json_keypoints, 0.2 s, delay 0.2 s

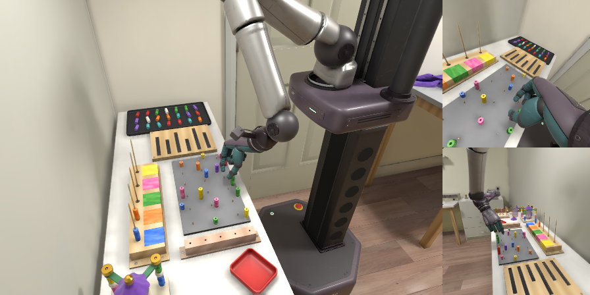R 421 102 68, 34 7 -94, 21 -98 0, 11, tips 15 29 124, 15 65 125, 6 44 74, -10 40 66, -22 39 60. Base. Camera 614 699 611, -23 -78 -59, -96 29 -1
{"arm": {"points": [379.8, 93.0, 180.4, 417.4, 116.7, 67.8, 423.7, 86.6, 67.8], "thumb": [14.7, 28.7, 123.9], "index": [15.1, 65.1, 125.4], "middle": [5.8, 43.9, 73.9], "ring": [-9.7, 40.1, 65.8], "little": [-21.7, 38.8, 59.6]}, "base": [0.0, 0.0, 0.000]}

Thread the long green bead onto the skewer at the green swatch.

{"arm": {"points": [341.8, 83.1, 178.8, 378.8, 106.6, 66.0, 385.0, 76.5, 66.0], "thumb": [14.7, 28.0, 123.3], "index": [14.9, 65.0, 125.3], "middle": [5.7, 44.0, 74.1], "ring": [-9.8, 40.0, 65.8], "little": [-21.5, 38.8, 59.5]}, "base": [-0.1, 0.0, 0.000]}
